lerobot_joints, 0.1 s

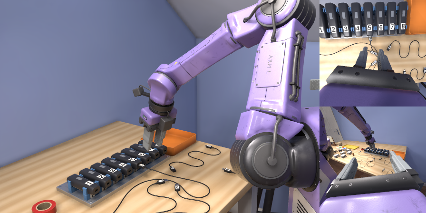R joints 143 64 50 144 54 -14 56, 351 7 1086, 18 98 -7, 98 -17 11, 94. L joints 158 -19 -41 124 58 -43 162, 424 452 933, 28 21 -94, 60 -80 0, 32. Torso joints 629. Camera -477 427 1321, 96 0 -29, -2 -100 -5
{"right_j1.pos": 143.3, "right_j2.pos": 64.5, "right_j3.pos": 50.3, "right_j4.pos": 143.5, "right_j5.pos": 54.1, "right_j6.pos": -13.6, "right_j7.pos": 55.9, "right_grip.pos": 100, "left_j1.pos": 157.8, "left_j2.pos": -18.9, "left_j3.pos": -41.5, "left_j4.pos": 124.1, "left_j5.pos": 58.2, "left_j6.pos": -43.1, "left_j7.pos": 162.0, "left_grip.pos": 34, "t1.pos": 628.6}

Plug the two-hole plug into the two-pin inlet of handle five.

{"done": true}
